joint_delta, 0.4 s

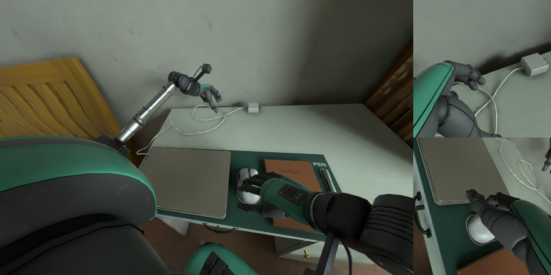R joints 52 35 -61 138 50 -76 11, 311 50 824, 1 5 -100, 28 96 5, 23, tips 68 88 86, 31 122 114, 5 130 121, -20 123 116, -44 104 100. L joints 30 58 -3 96 59 -63 44, 604 406 859, 21 -43 -88, -89 -46 1, 78, tips 15 0 124, 23 -93 125, 6 -93 125, -10 -40 66, -21 -39 60. Torso joints 169. Base. Head 39 35. Camera 164 56 1212, 49 52 -71, 62 -77 -14

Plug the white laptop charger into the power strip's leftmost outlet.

R499500500499501501499500t500500500i500500500m500500500r500500500l500499500 L700351369303436545454501t500500500i500500501m500500500r500500500l500500500 B500500500
